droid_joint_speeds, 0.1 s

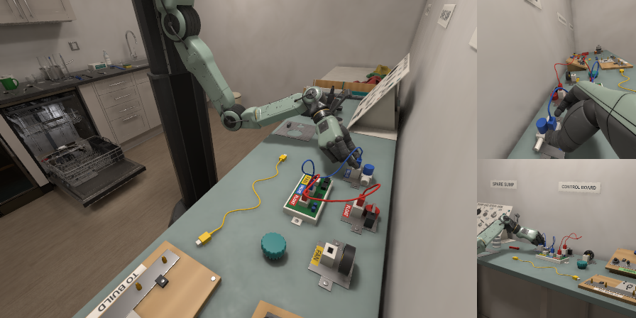R joints -35 23 92 -48 -77 109, 726 256 62, 68 27 -68, 43 -90 7, 21, tips 20 29 149, 20 84 150, 8 53 80, -13 49 74. Torso joints 612. Base. Camera 1008 -336 459, -72 42 -56, 54 84 -6

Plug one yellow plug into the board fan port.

[0.00, 0.00, 0.00, 0.00, 0.00, 0.00, 0.82, 0.000, 0.000, 0.000, 0.000, 0.000, 0.000, 0.000, 0.019, 0.003, 0.000, 0.000, 0.010, 0.000, 0.000, 0.000, 0.00]
